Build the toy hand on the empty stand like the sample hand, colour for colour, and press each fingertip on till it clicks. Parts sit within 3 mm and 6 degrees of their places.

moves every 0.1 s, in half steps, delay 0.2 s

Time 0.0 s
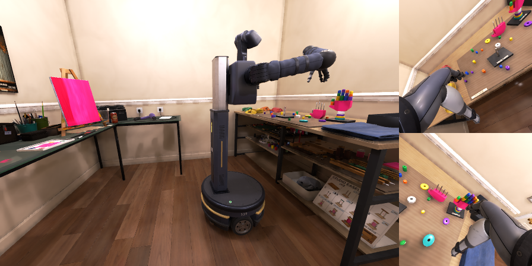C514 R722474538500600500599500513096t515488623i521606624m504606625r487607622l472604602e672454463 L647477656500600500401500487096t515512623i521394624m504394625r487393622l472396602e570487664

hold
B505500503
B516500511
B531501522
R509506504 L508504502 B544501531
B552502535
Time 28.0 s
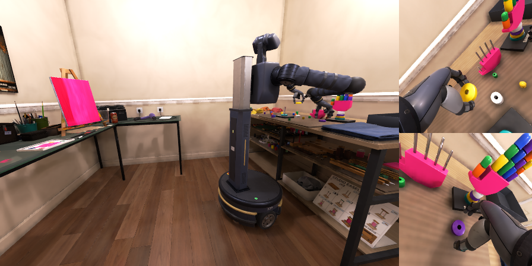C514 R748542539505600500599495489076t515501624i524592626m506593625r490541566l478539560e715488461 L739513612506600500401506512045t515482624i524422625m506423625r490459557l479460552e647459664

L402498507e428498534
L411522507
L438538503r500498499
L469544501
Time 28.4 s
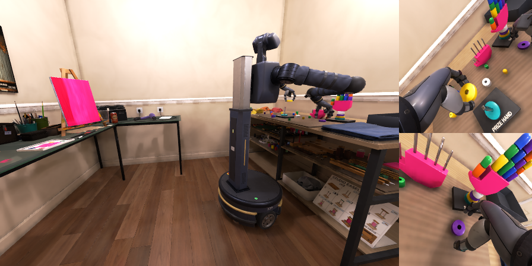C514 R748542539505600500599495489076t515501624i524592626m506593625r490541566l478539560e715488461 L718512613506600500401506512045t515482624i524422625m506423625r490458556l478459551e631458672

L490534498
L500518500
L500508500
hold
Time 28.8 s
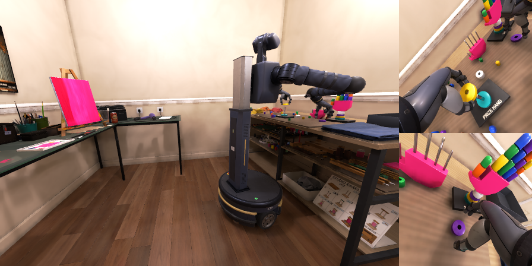C514 R748542539505600500599495489076t515501624i524592626m506593625r490541566l478539560e715488461 L714519614505600500401505512045t515482624i524422625m506423625r490457556l478459551e629462673

hold
hold
L499506498
L498514496
L498516496
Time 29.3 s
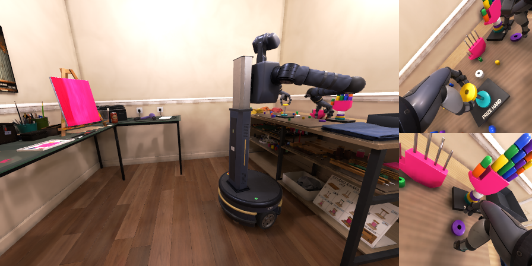C514 R748542539505600500599495489076t515501624i524592626m506593625r490541566l478539560e715488461 L714519614505600499401505512045t515482624i524422625m506423625r490457556l478459551e629462673

L499516498
L500520500
L500524500
L498526501
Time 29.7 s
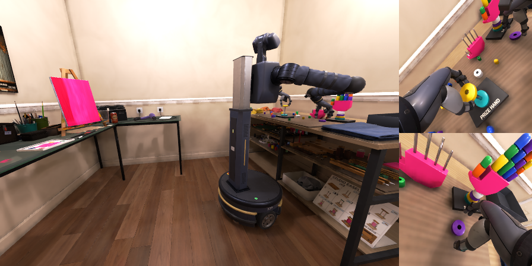C514 R748542539505600500599495489076t515501624i524592626m506593625r490541566l478539560e715488461 L713523613505600499401505512045t515482624i524422625m506423625r490457556l478459551e630464673

L500530500
L500530500e506510499
L500532500e507508496
L500536500
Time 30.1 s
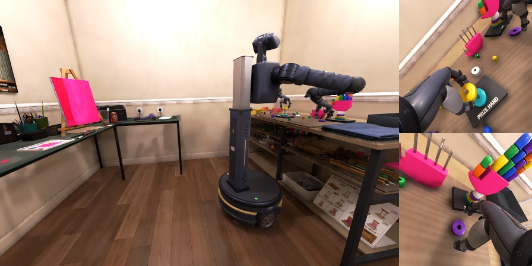C514 R748542539505600500599495489076t515501624i524592626m506593625r490541566l478539560e715488461 L713530613505600499401505512045t515482624i524422625m506422625r490457556l478459551e630467673

L497542499
L497540499
L500532500
L500518500
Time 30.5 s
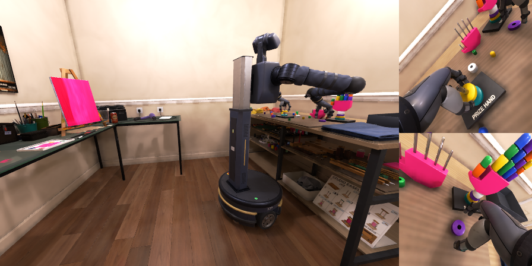C514 R748542539505600500599495489076t515501624i524592626m506593625r490541566l478539560e715488461 L713538613505600499401505513045t515482624i524422625m506422625r490457556l478459551e632471672

hold
hold
R500518500499502498500t500509500i500492500m500492500 Lt501489498i500506499m500506499
R500534500t500513500i500489500m500488500 L500498500t500501500i500501500m500501500
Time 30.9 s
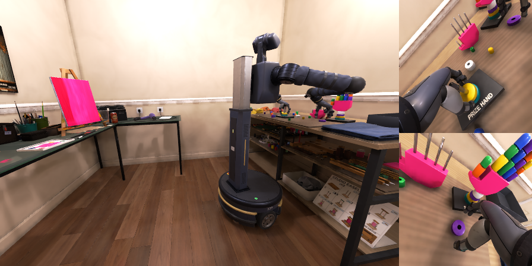C514 R748542539505600500599495489076t515501624i524592626m506593625r490541566l478539560e715488461 L713541613505600499401505512045t515482624i524422625m506422625r490457556l478459551e632472672

R500532500t500512500i500489500m500488500 Lt500502500i500499500m500499500
R500522500t500511500i500489500m500488500 L500494500t500502500i500497500m500497500
R499512498t500510500i500490500m500490500 L498474501t500503500i500496500m500496500
Rt500504500i500498500m500498500l501500499 L503452505t500506500i500495500m500495500r500501502l500501502
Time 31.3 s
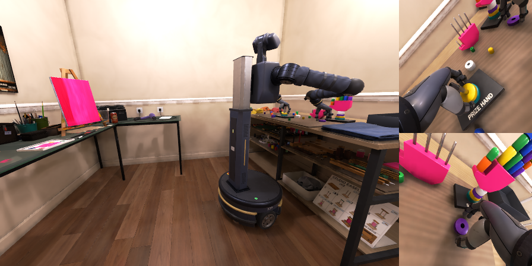C514 R748548539506600499599494488053t515513624i524581626m506581625r490541566l478539560e715491462 L713541613505600499401505512049t515485624i524421625m506421625r490457556l478459551e632472672

R500502500t501513498i499495499m500495499r500500497l501501498 L517438523494496501500t500505500i500498500m500497500r500502505l500501504
Rt501520496i499491498m500492497l501500497e501500502 L536432538487490500500i500499500r500501504l500501503e485464506
R500500500t501521495i499489498m500490497r500500497l501500497 L557440540482488500500r500503504l501501505
R500494500t501521495i499488498m500489497r500500497l501500497 L576452532481486499500r500502504
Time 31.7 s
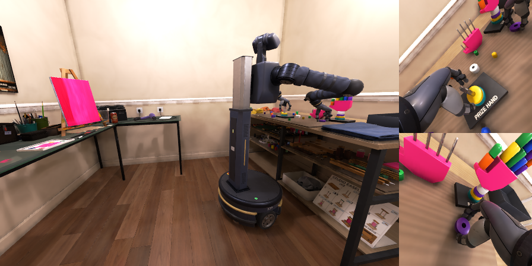C514 R748549539505600499599495488041t515519624i523575625m506575625r490541564l479539558e715492462 L716530616505600496401505510058t515490624i524417625m506417625r490458559l478460554e629466673

R499476503 L591464522479486500500l501501504
R497454511r500500497l500500498e510476506 L596474514479486500500r500500502l500500502
R486436530500496500500t502521495r500500497l500500498 L599480511481486499500r500500502
R477428551500490500500 L598482509481486499500l500500501e564500466
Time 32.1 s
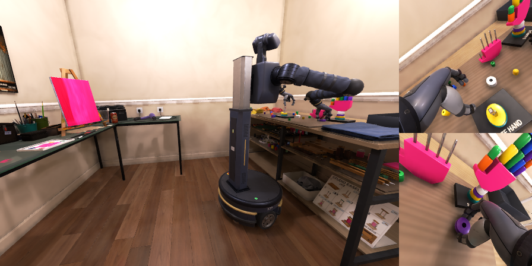C514 R748545539505600499599495488039t515520624i524573625m506574625r490540561l479539555e716489462 L733520622506598482400506499058t515490624i524417625m506417625r490460564l479461558e638464670

R470432566500488500500r500501497l500501498 L597484507481486499500r500500502
R467438574500488500500 L594486506481486499500
R464444578500486500500 L574490503488490499500
R464450581500486500500e514476574 L553494501495496498500
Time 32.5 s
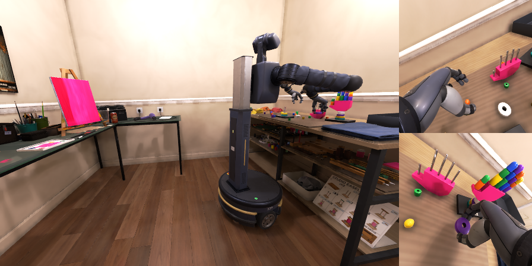C514 R742531551506600500600494495039t515520624i524573625m506574625r490541558l479540553e720484473 L755516624509594468401505488058t515490624i524417625m506417625r490460566l478461560e653466661

R461452584500488500500r500501499l500501499e511474580 L528496501
R459454585500488500500e506476583
R460458587500486500500e500478581
R462462586500486500500r499501499l500501500e496466582
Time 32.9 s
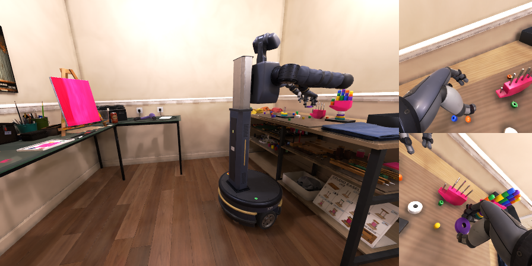C514 R734519569506600500600494505039t515520624i524573625m506574625r490542557l478541551e722479491 L765514624510593464401505485058t515490624i524417625m506417625r490460566l478461560e658467657

R460466587501486502500e491454582
R458470588501488502500e486464580
R459478590500488500500e480478581
R459488590502486499500e474484582
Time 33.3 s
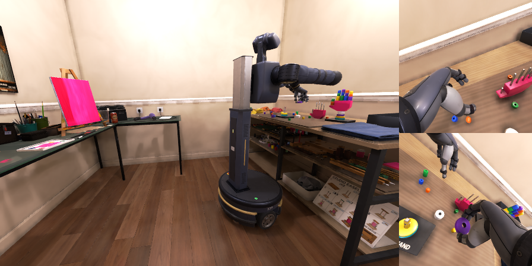C514 R725511589505600501599495515039t515520624i524573625m506574625r490543556l478542551e720471510 L765514624510593464401505484058t515490624i524417625m506417625r490460566l478461560e658467657

R460510587502488499500e473478573
R464530578502490499500e471486565
R477542551500494500500
R490542524
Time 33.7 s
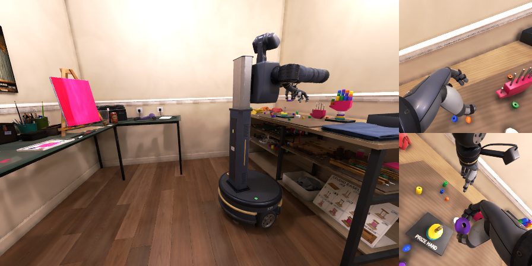C514 R716511608505600501597495524039t515520624i524573625m506573625r489543556l478542551e713467526 L765515624510593464401505484058t515490624i524417625m506417625r490460566l478461560e658467657

R498530505502498499500
R500518500
hold
R500502500
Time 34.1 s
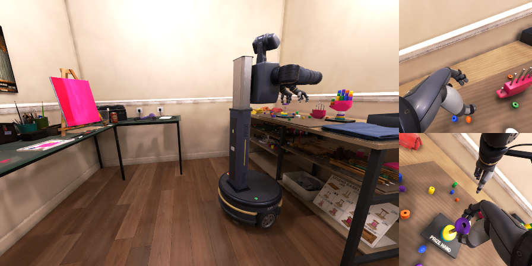C514 R714519614505600501596494527039t515520624i524573625m506573625r489543556l478542551e712471529 L765514624511593464401505484058t515490624i524417625m506417625r490460566l478461560e658467657

hold
hold
R499500498
hold
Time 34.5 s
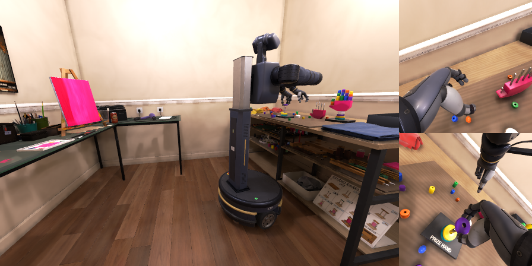C514 R714520614506600501596494527039t515520624i524573625m506573625r489543556l478542551e712471529 L765514624510593464401505484058t515490624i524417625m506417625r490460566l478461560e658467657

hold
Rt503521495
R500502500
R496508497502500499500
R495514498
R497516499
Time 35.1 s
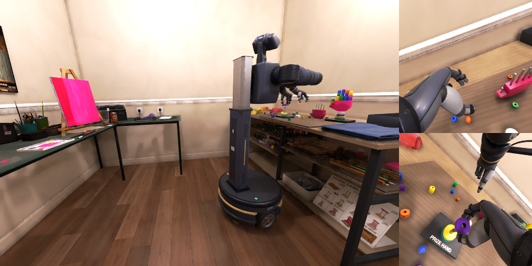C514 R713520614506600501596494527039t516520624i524573625m506573625r489543556l478542551e712472529 L765514624510593464401505484058t515490624i524417625m506417625r490460566l478461560e658467657

R500516500
R499520498
R499532498
R502540499
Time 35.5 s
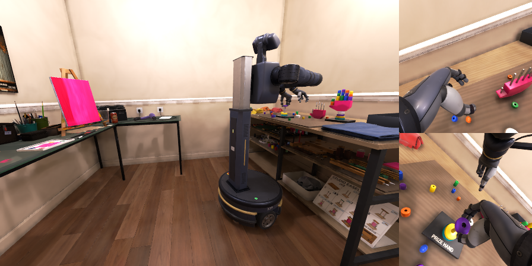C514 R713523614506600503596493527038t516520624i524573625m506573624r489543556l478542551e712473529 L765514624511593464401505484058t515490624i524417625m506417625r490460566l478461560e658467657

R500538500t501521495i498486497m500493499e496534497
R504534498t500513497m500497500e495540498
R504536498t497489503i501508502m500508503r501498510l501497508
R504540500t497481504m500509503
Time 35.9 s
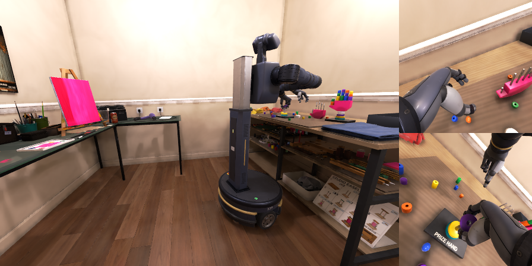C514 R712531614506600502596494527013t518535621i522562623m506564623r489543556l478542551e711480528 L765514624511593464401505484058t515490624i524417625m506417625r490460566l478461560e658467657

R500530500t498483503i501509502m500508502l501498507e495528498
Rt500495500r500500502l500500502
Rr500500501l500500501
R500498500t500502500
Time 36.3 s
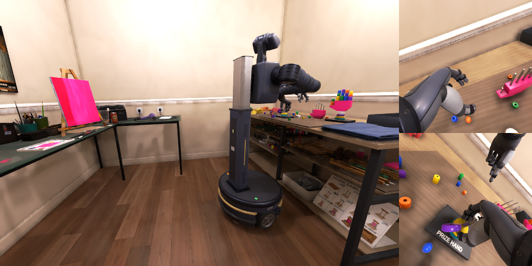C514 R713538613506600502596494527037t514520625i523571625m506572625r490541565l479539559e710486528 L765515624510593464401505484058t515490624i524417625m506417625r490460566l478461560e658467657

hold
R500500500
hold
hold
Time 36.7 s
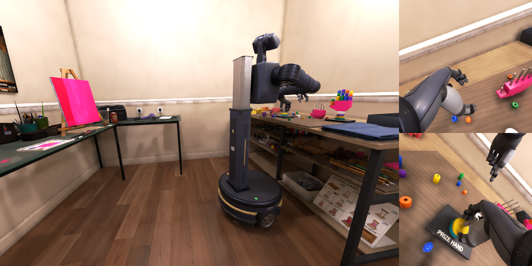C514 R713538613506600502596494527036t515521624i523572625m506572625r490540566l479539560e710486528 L765514624510593464401505484058t515490624i524417625m506417625r490460566l478461560e658467657

hold
hold
hold
hold
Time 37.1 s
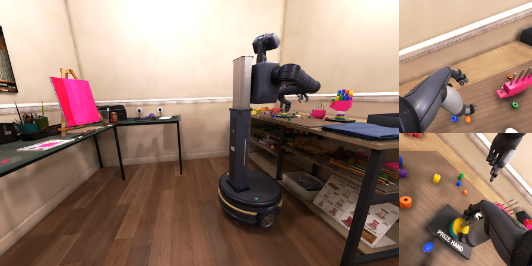C514 R713538613506600502596494527036t515522624i523572625m506572625r490540566l479539560e710486528 L765514624511593464401505484058t515490624i524417625m506417625r490460566l478461560e658467657

hold
hold
hold
hold
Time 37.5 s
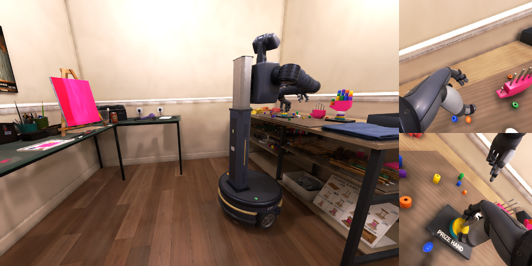C514 R713538613506600502596494527036t515522624i523572625m506572625r490540566l479539560e710486528 L765514624511593464401505484058t515490624i524417625m506417625r490460566l478461560e658467657

hold
hold
hold
hold
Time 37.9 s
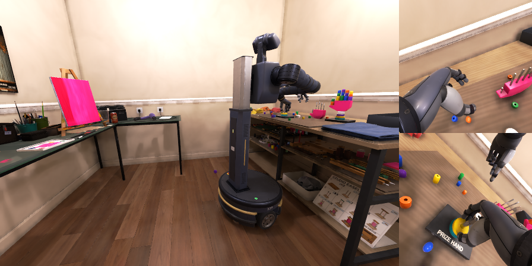C514 R713538613506600502596494527036t515522624i523572625m506572625r490540566l479539560e710486528 L765514624511593464401505484058t515490624i524417625m506417625r490460566l478461560e658467657

hold
hold
hold
hold
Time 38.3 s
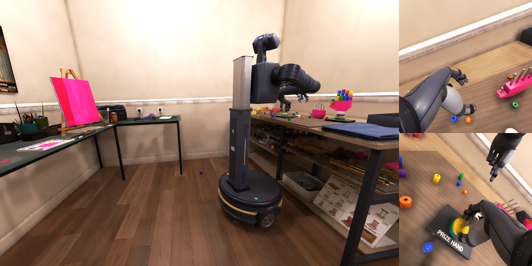C514 R713538613506600502596494527036t515522624i523572625m506572625r490540566l479539560e710486528 L765514624510593464401505484058t515490624i524417625m506417625r490460566l478461560e658467657

hold
hold
hold
hold
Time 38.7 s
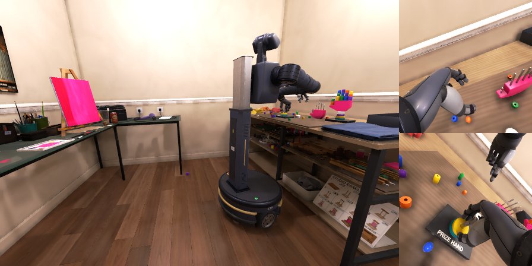C514 R713538613506600502596494527036t515522624i523572625m506572625r490540566l479539560e710486528 L765514624511593464401505484058t515490624i524417625m506417625r490460566l478461560e658467657

hold
hold
hold
hold
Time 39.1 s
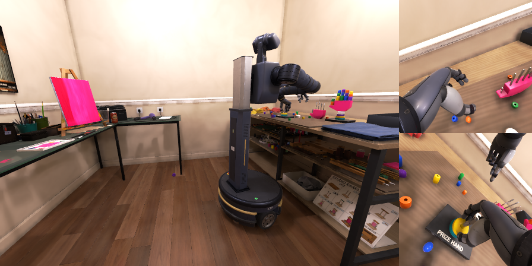C514 R713538613506600502596494527036t515522624i523572625m506572625r490540566l479539560e710486528 L765514624511593464401505484058t515490624i524417625m506417625r490460566l478461560e658467657

hold
hold
hold
hold
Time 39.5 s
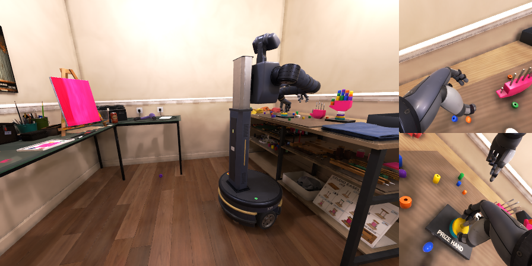C514 R713538613506600502596494527036t515522624i523572625m506572625r490540566l479539560e710486528 L765514624511593464401505484058t515490624i524417625m506417625r490460566l478461560e658467657

hold
hold
hold
hold
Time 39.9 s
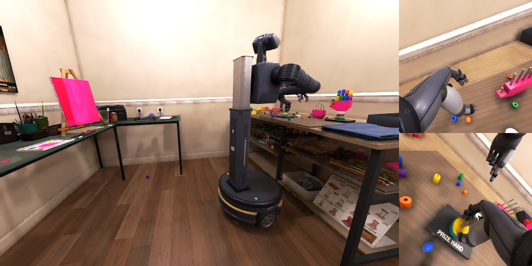C514 R713538613506600502596494527036t515522624i523572625m506572625r490540566l479539560e710486528 L765514624511593464401505484058t515490624i524417625m506417625r490460566l478461560e658467657

hold
hold
hold
hold
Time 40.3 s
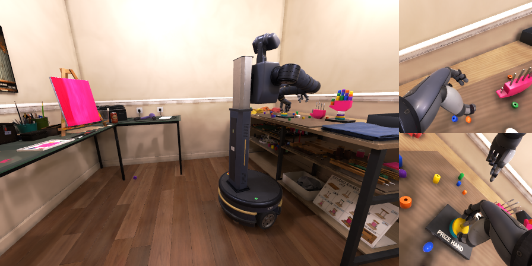C514 R713538613506600502596494527036t515522624i523572625m506572625r490540566l479539560e710486528 L765514624511593464401505484058t515490624i524417625m506417625r490460566l478461560e658467657

hold
hold
hold
hold
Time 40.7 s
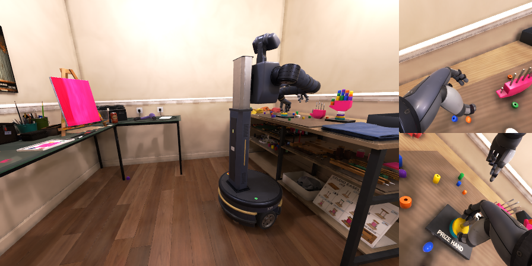C514 R713538613506600502596494527036t515522624i523572625m506572625r490540566l479539560e710486528 L765514624511593464401505484058t515490624i524417625m506417625r490460566l478461560e658467657

hold
hold
hold
hold
